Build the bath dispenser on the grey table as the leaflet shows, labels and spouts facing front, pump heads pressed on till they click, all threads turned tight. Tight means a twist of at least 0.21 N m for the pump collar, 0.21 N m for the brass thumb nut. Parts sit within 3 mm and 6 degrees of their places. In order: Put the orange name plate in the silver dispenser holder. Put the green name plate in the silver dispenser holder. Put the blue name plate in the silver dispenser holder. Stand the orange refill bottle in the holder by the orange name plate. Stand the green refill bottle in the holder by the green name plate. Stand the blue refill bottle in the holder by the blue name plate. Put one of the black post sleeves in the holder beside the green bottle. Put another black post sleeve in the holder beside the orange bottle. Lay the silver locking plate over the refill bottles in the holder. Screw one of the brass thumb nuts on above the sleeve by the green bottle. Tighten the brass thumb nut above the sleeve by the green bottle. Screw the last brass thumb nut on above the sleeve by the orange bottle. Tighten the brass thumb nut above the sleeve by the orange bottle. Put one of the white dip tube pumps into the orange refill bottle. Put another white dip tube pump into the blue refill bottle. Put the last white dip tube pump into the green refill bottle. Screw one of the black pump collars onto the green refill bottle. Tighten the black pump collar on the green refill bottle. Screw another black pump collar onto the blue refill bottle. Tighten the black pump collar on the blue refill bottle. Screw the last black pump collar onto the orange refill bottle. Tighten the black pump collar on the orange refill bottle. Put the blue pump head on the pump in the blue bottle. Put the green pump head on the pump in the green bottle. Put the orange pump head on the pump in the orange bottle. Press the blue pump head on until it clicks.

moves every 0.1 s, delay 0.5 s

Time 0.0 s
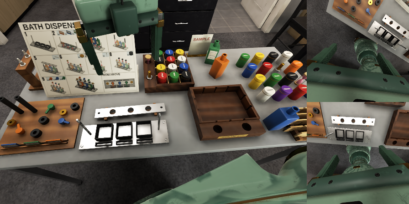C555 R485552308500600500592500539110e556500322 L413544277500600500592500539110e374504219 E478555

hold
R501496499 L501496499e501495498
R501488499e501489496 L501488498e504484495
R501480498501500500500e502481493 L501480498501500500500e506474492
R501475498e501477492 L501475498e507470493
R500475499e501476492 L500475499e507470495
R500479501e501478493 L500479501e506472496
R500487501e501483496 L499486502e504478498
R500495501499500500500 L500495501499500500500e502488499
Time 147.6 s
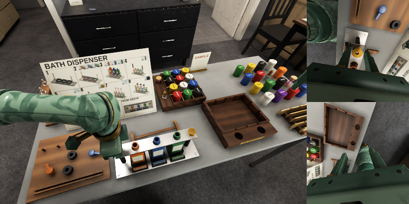C551 R603574317499600501572501430059e634529251 L468617294499600501466499594035e397561291 E500551

L500499500500446500500
L500499500500447500500
L500500499500447500500
L500500499500446500500
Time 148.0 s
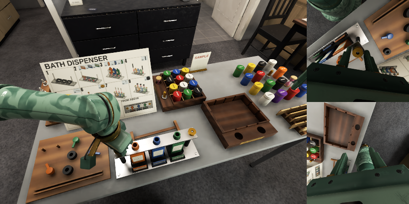C551 R603574317499600501572501430059e634529251 L468617294499600501409499542035e397557293 E500551

L500500499499446500500
L500499500499446500500e501495502
L500499500499446500500
L500499500500446500500
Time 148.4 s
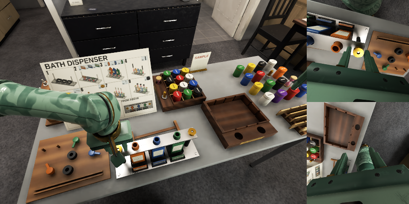C551 R603574317499600501572501430059e634529251 L468617294499600501406500465035e397554294 E500551

L499500500500446501500
L499500499500446500500
L500499499500447500500
L500500499499447500500
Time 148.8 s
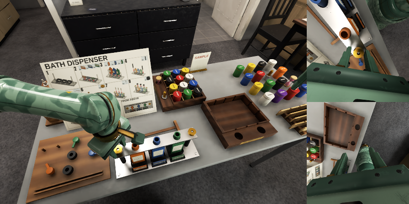C551 R603574317499600501572501430059e634529251 L468617294499600501458500409035e398551295 E500551

L500500500499446500500
L500500499500446500500e501496501
L500499499500446500500
L500499499500446500500
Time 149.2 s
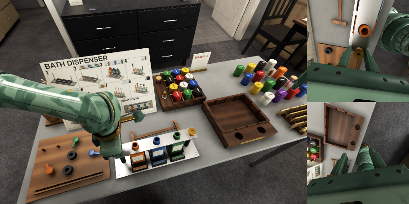C551 R603573317499600501572501430059e634529251 L468617294499600501535501406035e399547296 E500551

L500499500500446500500
L500500500500446500500
L500500500500460500500
L500499500500481500500
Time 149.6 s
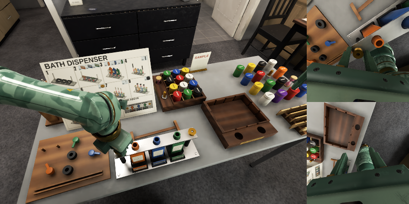C551 R603573317499600501572501430059e634529251 L468617294499600501591501458035e399544297 E500551

hold
hold
L500500499500500500480
hold
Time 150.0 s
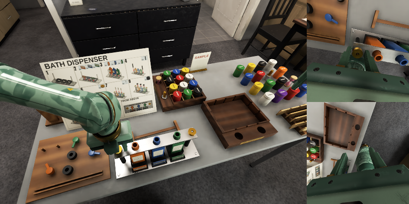C551 R603573317499600501572501430059e634529251 L468617294499600501594501535035e400541297 E500551

hold
hold
L500500500500505499500
L500500500500524499500
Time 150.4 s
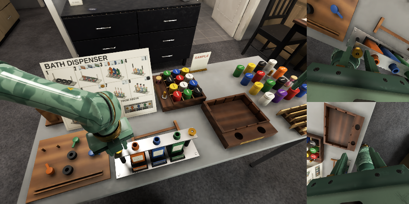C551 R603573317499600501572501430059e634529251 L468617294499600500587501550035e401540297 E500551

L500500500500543500500
L500500500501553500500e497510498
L500500500501554499500
L500500500500554500500
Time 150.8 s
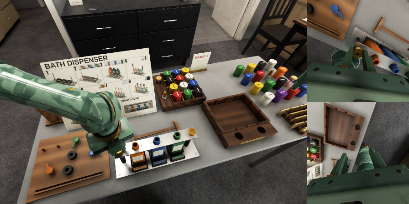C551 R603573317499600501572501430059e634529251 L468617294498600500586501550025e401540298 E500551

L500500500500554500500
L500500500500554499500
L500500500500554500500
L500500501500554500500
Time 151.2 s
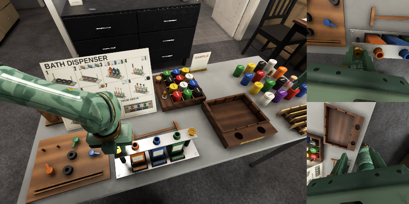C551 R603573317499600501572501430059e634529251 L468617294499600500600501500025e400542297 E500551

L500500501500554500500e496511497
L499500501500554500500
L499500501500554500500
L499500501500554500500
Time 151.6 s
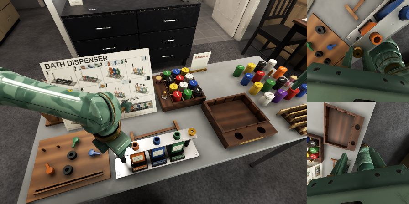C551 R603574317499600501572501430059e634529251 L468617294499600500571501430025e399545296 E500551

L500500501500554499500
L500500501500553499500
L500500502501554500500
L500500502501554500500
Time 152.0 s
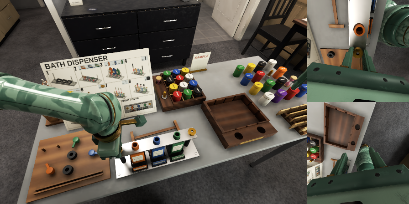C551 R603574317499600501572501430059e634529251 L468617294498600500500500400025e398549296 E500551

L500500502501554499500
L500500502501553499500e498511496
L500500502501554500500
L500500502501554499500
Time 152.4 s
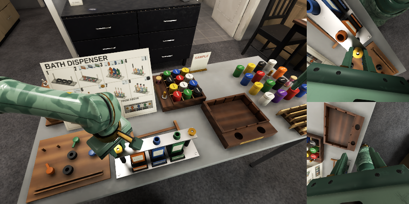C551 R603574317499600501572501430059e634529251 L469617294499600500430499429025e398552295 E500551

L500500502501554499500
L500499502501554499500
L501499502501554499500
L501499502501554499500e499511495
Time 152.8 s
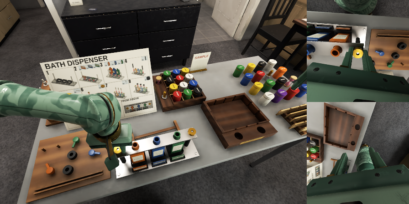C551 R603574317499600501572501430059e634529251 L468617294499600500400499499025e397555294 E500551

L501499502500554499500
L501499502500554499500
L501499502500549499500
L501499501500530499500
